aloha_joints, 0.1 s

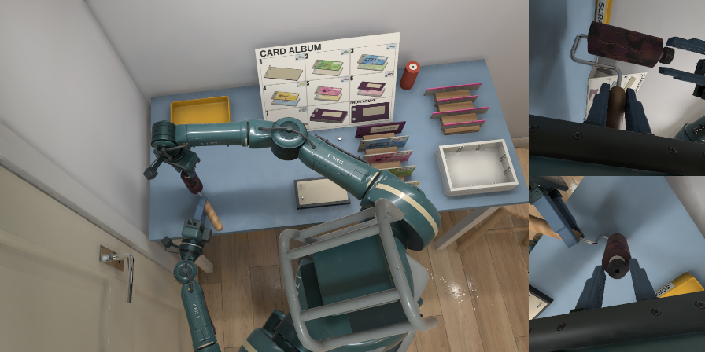R joints 92 -1 -85 41 -91 95 119, 588 -11 970, -2 1 -100, 97 23 -2, 34. L joints 18 25 -32 96 -75 31 17, 510 17 894, 47 -88 -2, 2 -1 100, 21. Torso joints 368. Base. Camera 37 161 2119, 29 -24 -93, -76 -64 -7
[0.307, 0.434, -0.560, 1.677, -1.305, 0.543, 0.301, 0.19, 1.603, -0.026, -1.483, 0.716, -1.591, 1.663, 2.079, 0.31, 0.368, 0.000, 0.000, 0.000]

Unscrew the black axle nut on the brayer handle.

[0.304, 0.432, -0.557, 1.677, -1.302, 0.544, 0.294, 0.00, 1.603, -0.025, -1.483, 0.717, -1.591, 1.664, 2.547, 0.31, 0.368, 0.000, 0.000, 0.000]
